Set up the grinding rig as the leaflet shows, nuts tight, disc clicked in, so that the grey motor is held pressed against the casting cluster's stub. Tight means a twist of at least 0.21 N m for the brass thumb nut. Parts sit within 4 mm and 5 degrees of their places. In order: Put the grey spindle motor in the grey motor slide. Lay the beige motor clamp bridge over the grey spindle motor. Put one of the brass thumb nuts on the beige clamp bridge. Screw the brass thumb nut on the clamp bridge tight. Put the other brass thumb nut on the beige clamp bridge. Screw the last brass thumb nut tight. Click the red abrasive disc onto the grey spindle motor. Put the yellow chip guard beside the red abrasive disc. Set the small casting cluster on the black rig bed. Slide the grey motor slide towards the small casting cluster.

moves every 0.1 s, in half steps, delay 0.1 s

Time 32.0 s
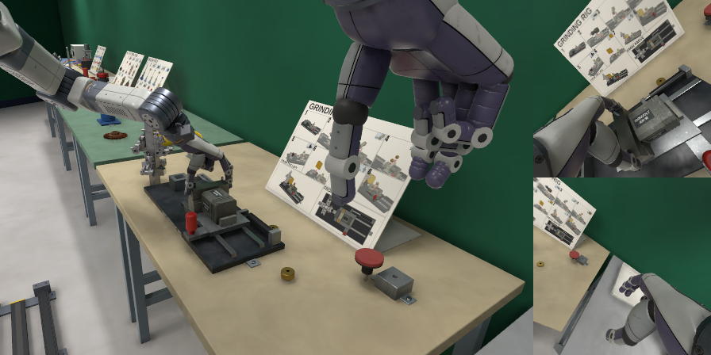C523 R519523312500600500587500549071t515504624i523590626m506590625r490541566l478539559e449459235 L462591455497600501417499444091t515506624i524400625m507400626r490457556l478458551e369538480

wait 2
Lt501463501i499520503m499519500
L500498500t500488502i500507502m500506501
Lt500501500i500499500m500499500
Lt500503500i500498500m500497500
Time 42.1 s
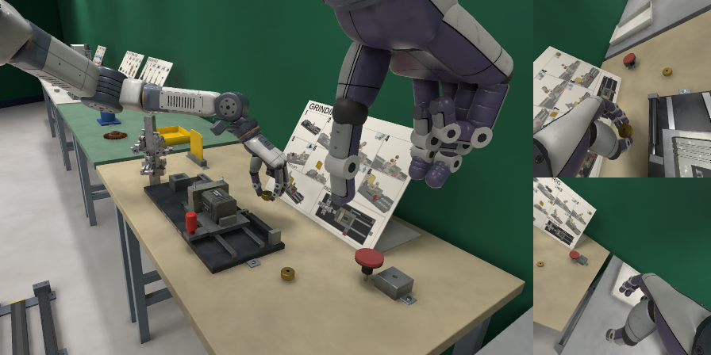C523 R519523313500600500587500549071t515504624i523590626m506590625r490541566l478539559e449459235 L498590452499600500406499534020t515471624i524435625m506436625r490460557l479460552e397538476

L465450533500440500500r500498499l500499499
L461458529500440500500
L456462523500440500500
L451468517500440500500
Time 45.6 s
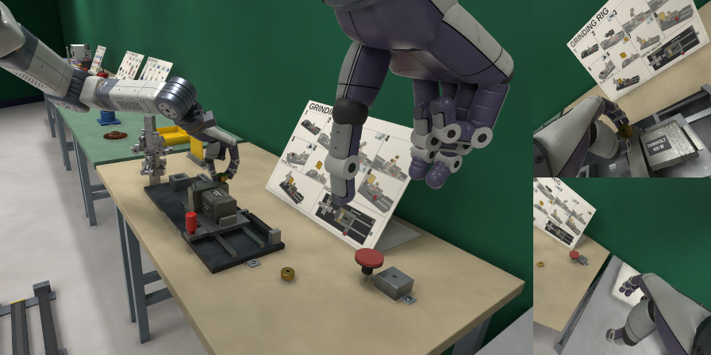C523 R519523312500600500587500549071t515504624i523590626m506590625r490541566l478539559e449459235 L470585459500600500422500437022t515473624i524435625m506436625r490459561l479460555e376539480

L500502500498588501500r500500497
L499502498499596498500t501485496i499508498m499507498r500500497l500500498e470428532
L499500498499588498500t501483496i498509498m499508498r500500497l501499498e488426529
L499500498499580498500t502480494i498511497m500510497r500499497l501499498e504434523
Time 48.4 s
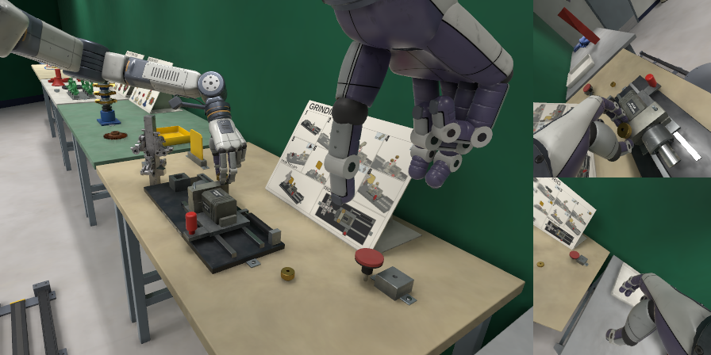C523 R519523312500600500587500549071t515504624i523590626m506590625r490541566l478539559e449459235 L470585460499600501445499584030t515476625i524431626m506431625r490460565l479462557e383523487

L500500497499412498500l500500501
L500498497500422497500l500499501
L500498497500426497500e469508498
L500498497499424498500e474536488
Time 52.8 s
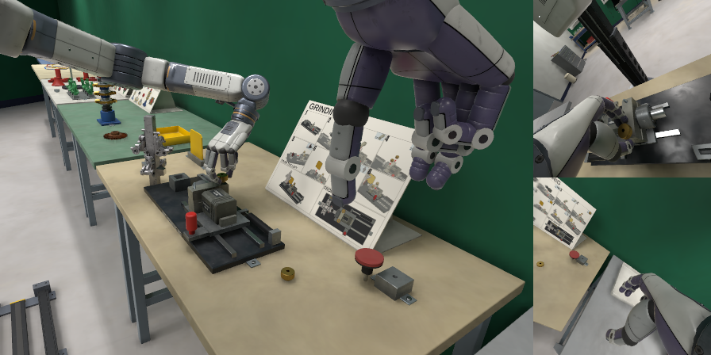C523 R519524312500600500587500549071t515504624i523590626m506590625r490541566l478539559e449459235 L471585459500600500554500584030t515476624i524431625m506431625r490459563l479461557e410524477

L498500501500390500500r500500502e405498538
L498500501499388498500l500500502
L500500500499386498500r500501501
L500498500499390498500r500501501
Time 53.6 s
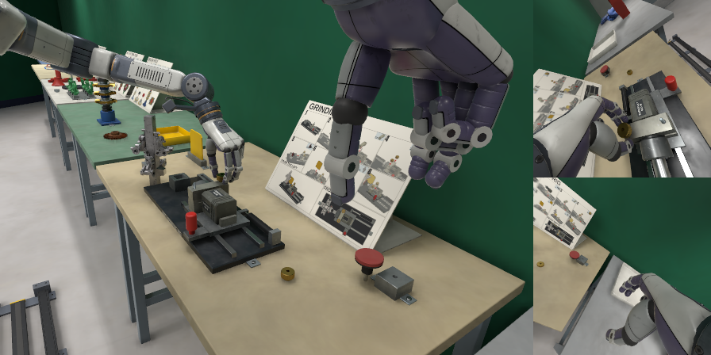C523 R519523312500600500587500549071t515504624i523590626m506590625r490541566l478539559e449459235 L470585460499600501420498560030t515476624i524431625m506430625r490460566l478461560e376520489

L500500497500428497500e473502500
L500500497499426498500e475534490
L502500499500420500500e483560480
L500500500500414500500e495572473
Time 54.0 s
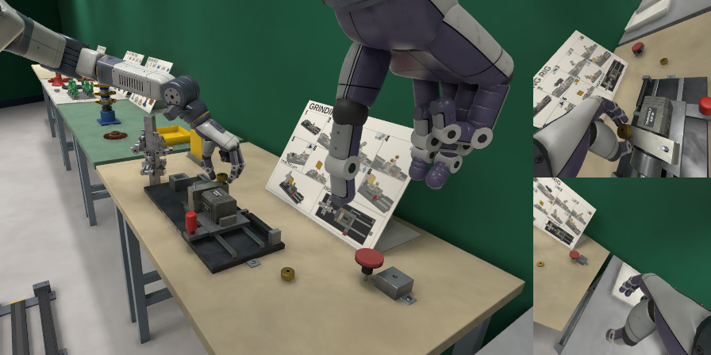C523 R519523312500600500587500549071t515504624i523590626m506590625r490541566l478539559e449459235 L470585459499600500401499510030t515476624i524431625m506430625r490460566l478461560e370520488

L501500502502402499500
L501500502502392499500
L501498502501386502500
L500500500501386502500t500495500i500504500m500504500e580572449
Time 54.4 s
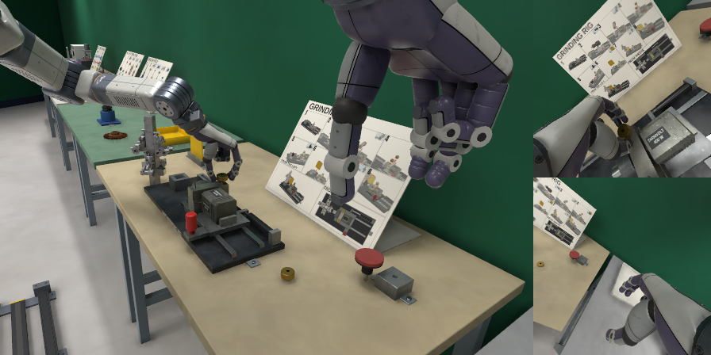C523 R519523312500600500587500549071t515504624i523590626m506590625r490541566l478539559e449459235 L470585459501600499418500443030t515476624i524431625m506430625r490460566l478461560e372535482

L502500499501406502500i500505500
L502500499503432503500m500504500
L500500500501480504500t501496499i499500500m500500499
L500502500500530503500t502485496i499504498m500504498r500499498l501500498
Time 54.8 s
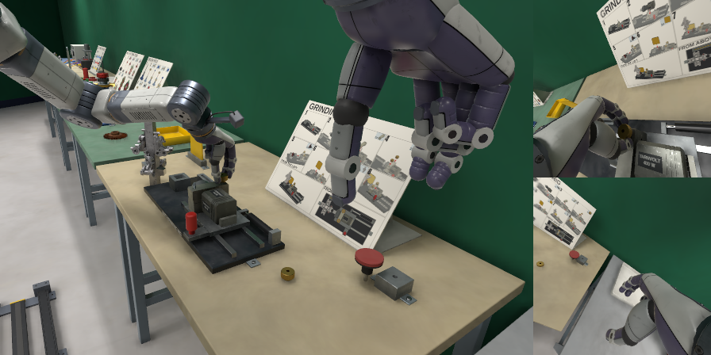C523 R519523312500600500587500549071t515504624i523590626m506590625r490541566l478539559e449459235 L471585459501600500464500407024t514473625i524435625m506434625r490460566l478461560e386547473

L498502501501574502500t503476492i499510497m499509496r500500497e446452545
L498500501500598500500t503470488i499513495m499512495r500500497l501500497
L498500501500612500500t502469487i498513496m499513495r500500497
L500500503500612500500i498513496m500513495r500500497l501500497
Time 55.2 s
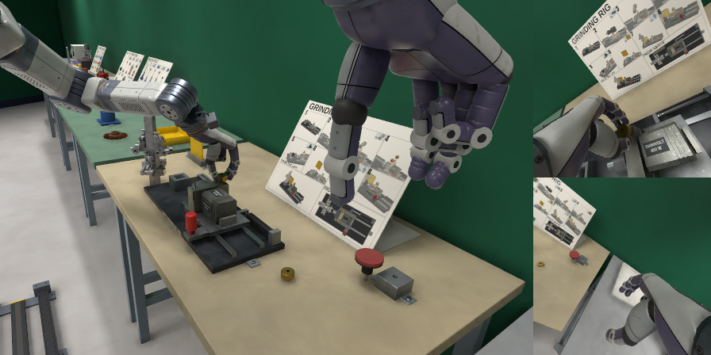C523 R519523312500600500587500549071t515504624i523590626m506590625r490541566l478539559e449459235 L470585459500600500421500439019t516470624i524437624m506435624r490460563l479461557e377540479

L500500503498604501500t501471488r500500497e465416539
L501500502497594500500t501473490m500512496r500500497l500500498e489416533
L500500503497588500500t500477492i498510497m500511496r500500497l500500498e504428526
L501500504499580498500t500480493i498508497m500509497l500500498
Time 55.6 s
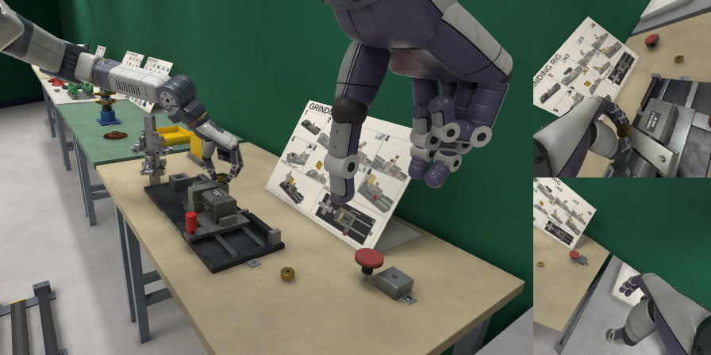C523 R519523312500600500587500549071t515504624i523590626m506590625r490541566l478539559e449459235 L470585459499600500400499507019t515470624i524437625m506435624r490460559l479461554e370523487

L501500504499574498500t500483495i498507498m500507498r500499498l500499498e518480505
L503500503499574498500t499486496i499506499
L503500503499580498500l500499499
L504500502497586500500r499499499l500499499
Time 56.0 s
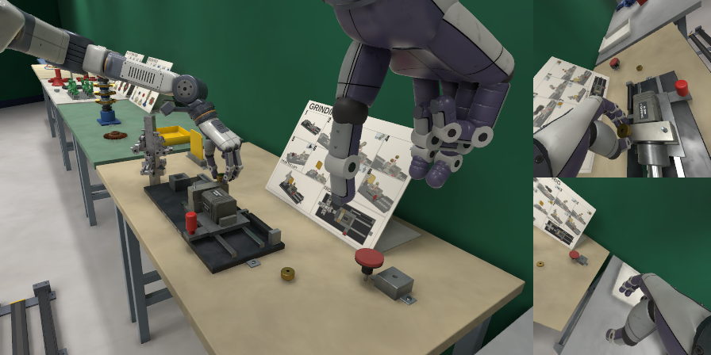C523 R519523312500600500587500549071t515504624i523590626m506590625r490541566l478539559e449459235 L470585459500600501418499557020t516471624i524436625m506435625r491459557l479460552e373518489

L504500502498594501500t498486496i499506498m501506498
L503500500500606500500t498487496r499499499l500499499
L503500500500614500500r500498499
L503500500498614501500e604510470
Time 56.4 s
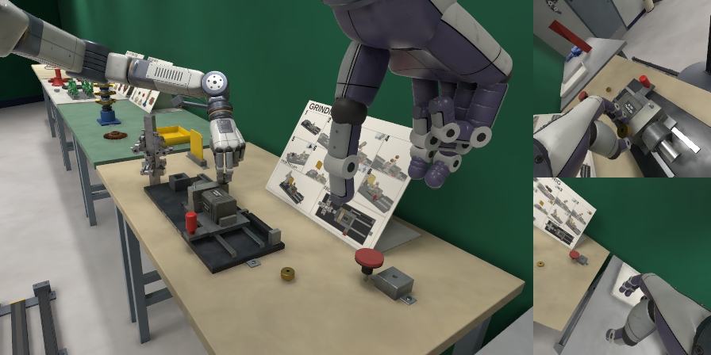C523 R519523312500600500587500549071t515504624i523590626m506590625r490541566l478539559e449459235 L470585459500600501474499597020t515471624i524436625m507434625r490458556l478458551e385523486

L503500500498616501500t499485495i499506498m500507497
L503500497498616501500
L503498497498602501500t500493498i499503499m500504499
L502498499500580503500t500501500i500499500m500500501e559488473
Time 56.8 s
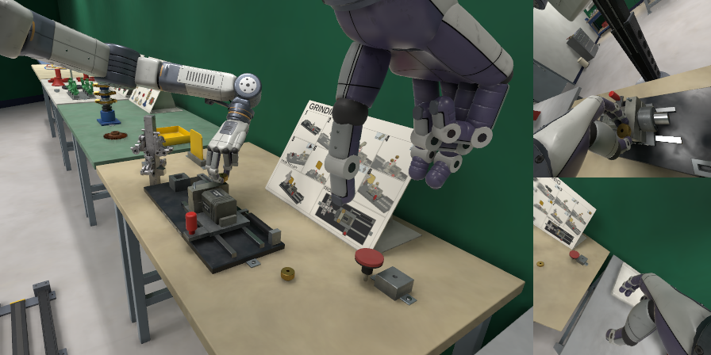C523 R519523312500600500587500549071t515504624i523590626m506590625r490541566l478539559e449459235 L470585460501600500551500586020t515471624i524436625m507434624r490457556l478458551e405525480

L500498497501536502500t500502500i500497500m500498500
L500498497500488500500t500503500i500497500m500496500
L500500500500440500500m500497500
L500500500500408500500m500499500
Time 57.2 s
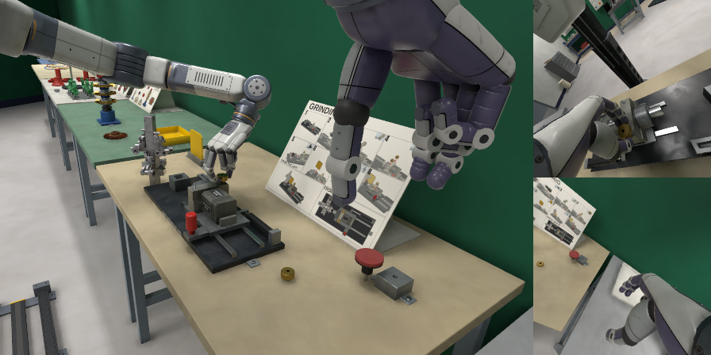C523 R520523312500600500587500549071t515504624i523590626m506590625r490541566l478539559e449459235 L470585459500600500562500578027t515474624i524433625m507431625r490457556l478458551e411523477

L498500501500392500500t500501500i500499500r500502502l500501502
L500500500499386498500r500501504l500501503e403494537
L500498500499386498500i500499500r500502507l501503504
L499498498499386498500l501501505
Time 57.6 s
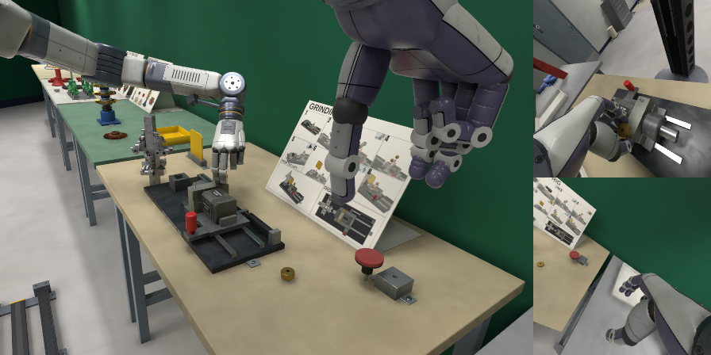C523 R519523313500600500587500549071t515504624i523590626m506590625r490541566l478539559e449459235 L470585460499600501491499600028t515475624i524432625m507431625r490458559l478459553e395525483

L499498498499392498500r500500504
L500498500499404498500r500500502l500500503
L500500500499410498500r500500502
L499500498500418497500l500500502
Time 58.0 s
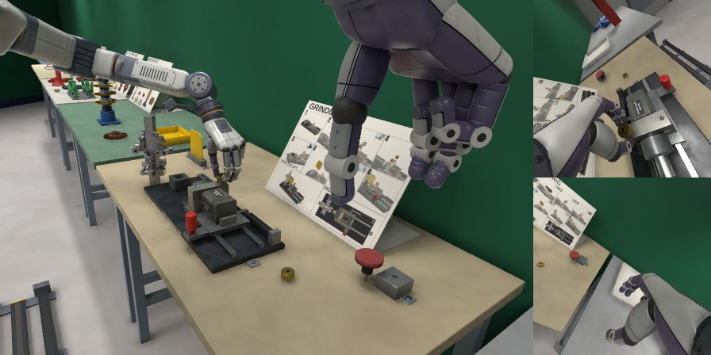C523 R519523312500600500587500549071t515504624i523590626m506590625r490541566l478539559e449459235 L470585460499600500426499567029t515475624i524432625m507431625r490459564l478461558e378520488

L500500497500426497500r500500502
L500500497499428498500e476510497
L500500497500422500500e481540487
L502500499500416500500e487568476
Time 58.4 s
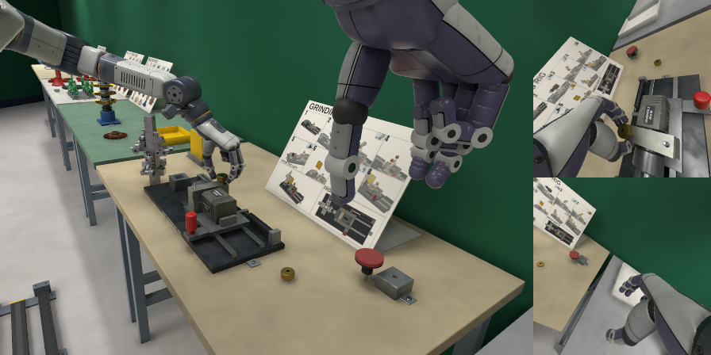C523 R519523312500600500587500549071t515504624i523590626m506590625r490541566l478539559e449459235 L470585459500600500402500519029t515475624i524432625m507431625r490459566l478460559e370519489

L503500500500408500500
L501500502500398500500
L501498502503390500500
L500500500503386500500
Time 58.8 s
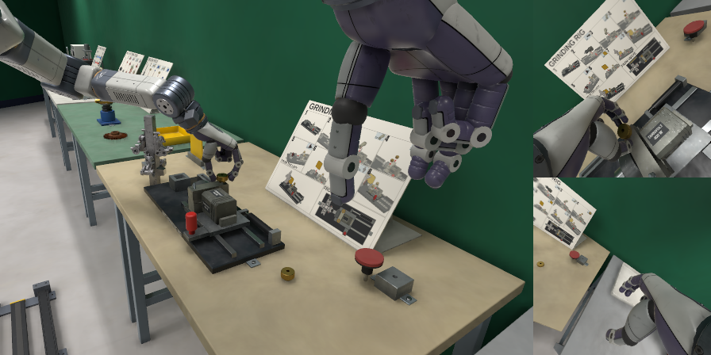C523 R519523312500600500587500549071t515504624i523590626m506590625r490541566l478539559e449459235 L470585459500600499412500453029t515475624i524432625m507431625r490459566l478460559e371532484

L500500500501394502500t500496500i500503500m500504500e579570447
L500500500501412502500
L500500500503440503500t500496500m500504500
L500502500501470504500i499500500m499500500
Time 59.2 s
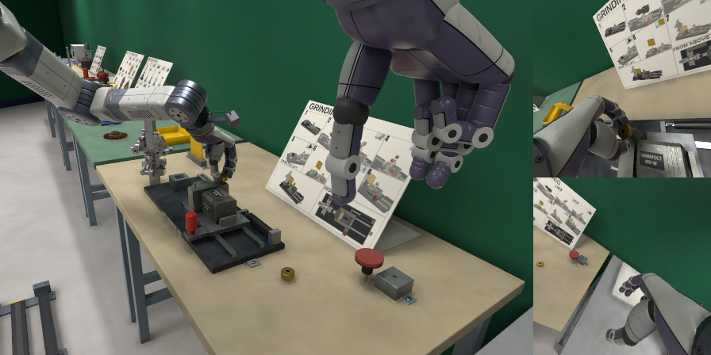C523 R519523312500600500587500549071t515504624i523590626m506590625r490541566l478539559e449459235 L470585459501600500461500408024t514474624i524434625m507434625r490459566l478460559e384546474

Lt502484496i499505499m499506498r500500498l501500498
L500502500t504472490i498511497m499511495r500500497
Lt504471489i498512496m500512495l501500497
L501500502500502500500t504471488i498513496m500512495r500500497
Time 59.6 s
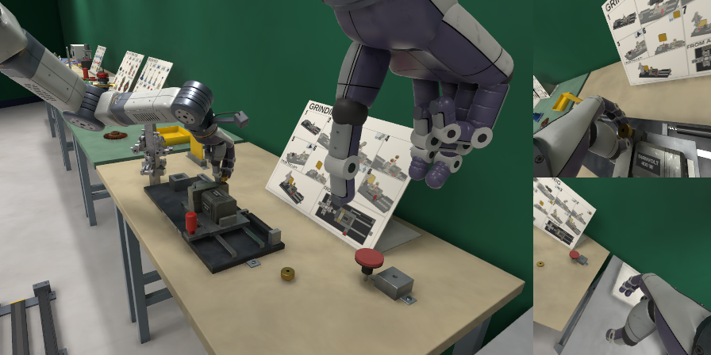C523 R519523312500600500587500549071t515504624i523590626m506590625r490541566l478539559e449459235 L470585459500600500469500405020t515471624i523435625m506436624r490459564l479460558e388548472

L501500502500520500500t503472489r500500497l500500498
L501500502500542500500t503474489i499512496m499511495r500500497l500500498e468470530
L501500502500572500500t503476491i499511497m499510496r500500497l500500498
L501500502500598500500t502478492i499510497m500509496l500499498
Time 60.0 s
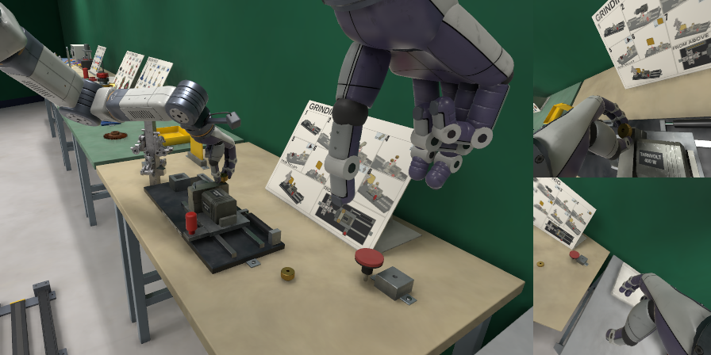C523 R519523312500600500587500549071t515504624i523590626m506590625r490541566l478539559e449459235 L470585459500600500451500413020t515470624i523435625m506436624r490459561l479460555e385546474

L500500503498612501500t502479493i499509497m500508497r500499497l500499498
L501500502498614501500i499508497l500499498
L500500500499606498500t502480493m500507497r500499498l500499498e461420537
L500500500499598498500e484418533
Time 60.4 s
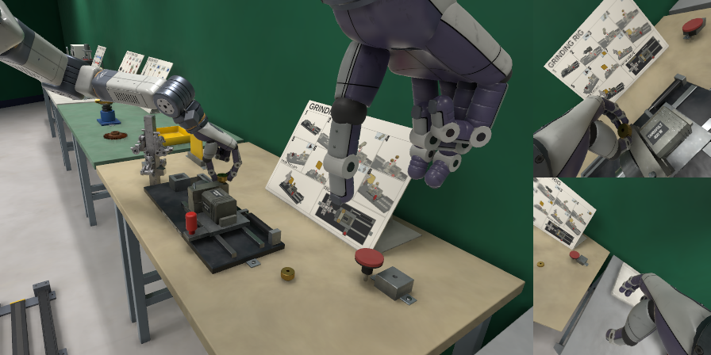C523 R519523312500600500587500549071t515504624i523590626m506590625r490541566l478539559e449459235 L470585459499600500404499472020t515471624i524435624m505436624r490459558l478459552e372532484

L500500500497588500500t502478493i498509498m500509497r499499499l500499499e504428526
L501500502497580500500t502476491i498511497m500510496
L501500502499574498500t502475491i498512497m500511496r499499499
L501500502499574498500t502476491r500499499
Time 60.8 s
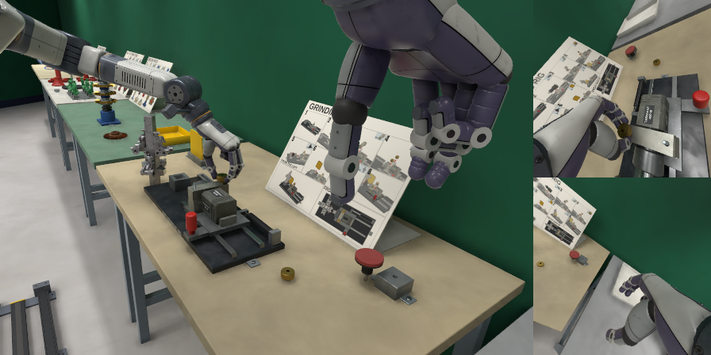C523 R519523312500600500587500549071t515504624i523590626m506590625r490541566l478539559e449459235 L470585459499600500405499533020t515470624i523435625m506436624r490458556l478458551e371519489

L501500502499580498500m500510496
L502500499499586498500t502477492i499511496
L502500499500594500500t501479493i499510497m500509497
L502500499500602500500t501480493
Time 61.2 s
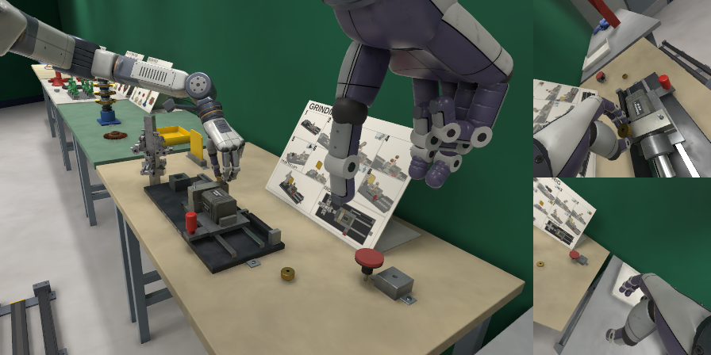C523 R519523313500600500587500549071t515504624i523590626m506590625r490541566l478539559e449459235 L470585460500600500439500579020t515470624i524435625m506436624r490457556l478458551e377521488

L502500499500612500500m500508497e598518475
L502500499501614502500i498509497
L500500497501614502500t501481494e604496467
L499500498501614502500
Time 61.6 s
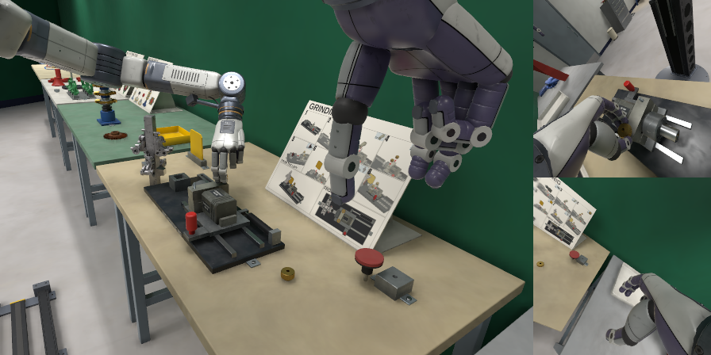C523 R519523313500600499587500549071t515504624i523590626m506590625r490541566l478539559e449459235 L470585460501600500512500599020t515470624i523435625m506436624r490457556l478458551e395525484

L499498498503604503500t500490498i500504499m500504499
L499498498503582503500t500499500i501500500m500500501
Lt500502500i500498500m500498500
L498500501501490502500t500502499i500497500m500497499
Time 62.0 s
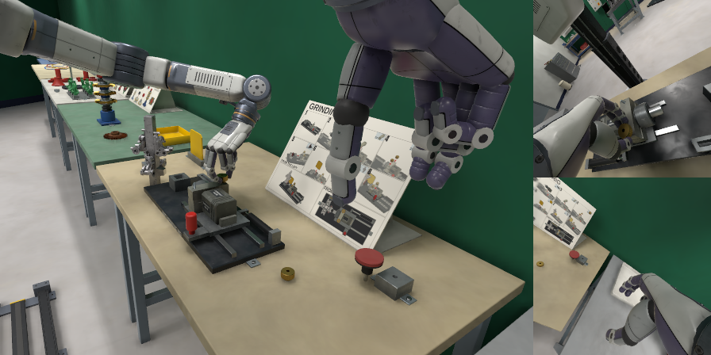C523 R520524312500600500587500549071t515504624i523590626m506590625r490541566l478539559e449459235 L471585459501600499570500571023t515472624i524434625m506435625r490457556l478458551e411524477

L498500501501444502500m500497499e468500518
L498502501501410502500m500499500
L498500501500394500500i500501500
L497500500500386500500t500501500r500500501l500500501e401498539
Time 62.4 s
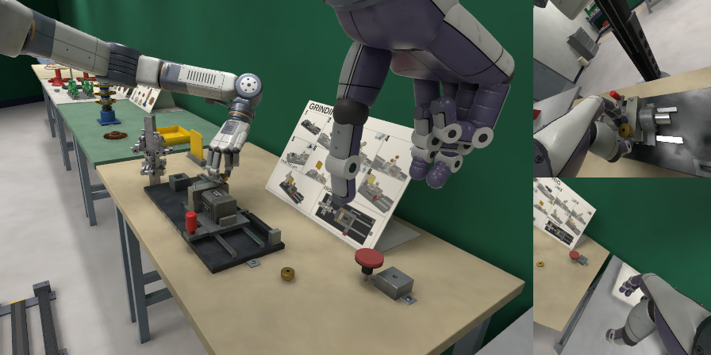C523 R519523312500600500587500549071t515504624i523590626m506590625r490541566l478539559e449459235 L471585459500600500533500595027t515474623i524432625m506432624r490457556l478458551e406524480

L498498501500386500500m500499500r500501502
L498500501499386498500l500501501
L498500501499392498500t500501501i500499501m500499501r500501502l501502504
L499498498499402498500l501502504
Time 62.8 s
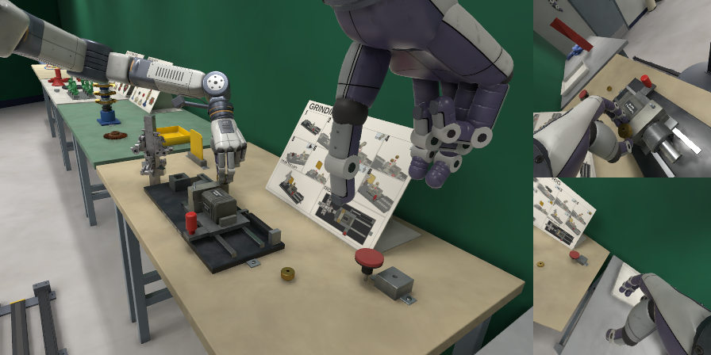C523 R519523312500600500587500549071t515504624i523590626m506590625r490541566l478539559e449459235 L470585460499600500454499589027t515475623i524433625m506432624r490458558l478459552e386523487

L499500498500410500500i500499500r500500502l500500503e445468513
L499500498502418499500i500499500r500500502l500500503
L500500500500424497500m500499500r500503504l500500502
L500500497499426498500r500502504e473512497
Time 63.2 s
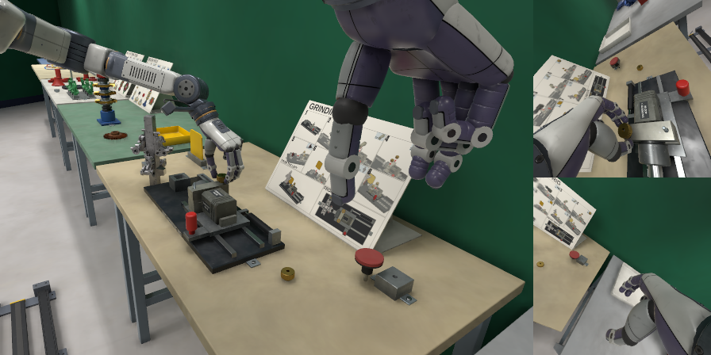C523 R519523312500600500587500549071t515504624i523590626m506590625r490541566l478539559e449459235 L470585460499600500411499545029t515476624i524431625m506431625r490459560l478460557e374517489

L500500497500422500500l500500502e478542487
L500500497500416500500r500500502e486566478
L501500502502410499500r500500502l501500501e499576472
L501500502502400499500l501501501
